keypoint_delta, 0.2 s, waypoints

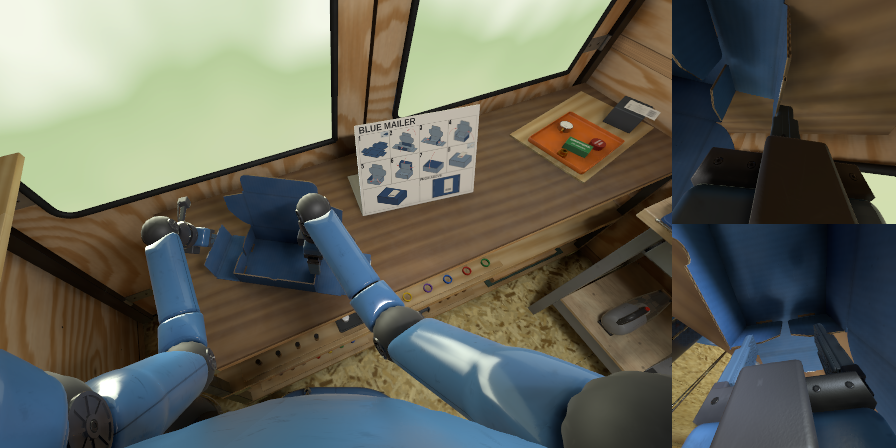R -53 778 414, 0 100 0, 13 0 99, 80. L -374 787 480, 13 88 46, -99 7 14, 0. Base. Head 0 56. Camera 860, 0 83 56, 100 0 0

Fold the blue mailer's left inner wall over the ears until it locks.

R501509501500499492502502501 L468518508514509496587474486 B500500500
